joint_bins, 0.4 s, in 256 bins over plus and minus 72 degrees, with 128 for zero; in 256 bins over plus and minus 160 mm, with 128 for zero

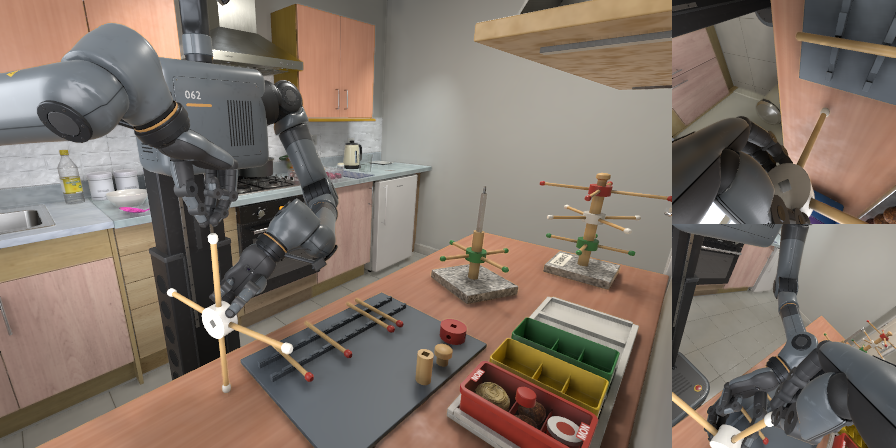R joints 20 78 -18 112 -64 82 110, 398 -208 331, 0 1 -100, -17 99 1, 0, tips 16 41 123, 24 52 125, 6 50 124, -13 41 60. L joints 20 13 -46 88 -112 62 -1, 395 -199 148, 36 -90 -26, 73 10 67, 46, tips 17 -11 124, 26 -73 124, 6 -73 125, -14 -43 56. Torso joints 832. Base. Camera 872 -457 474, -62 72 -30, 76 65 0

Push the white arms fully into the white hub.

128 127 126 127 127 127 127 0 128 128 128 128 128 128 128 128 128 128 128 128 128 128 128 128 128 128 128 81 128 128 128 128 128 128 128 128 128 128 128 128 128 128 128 128
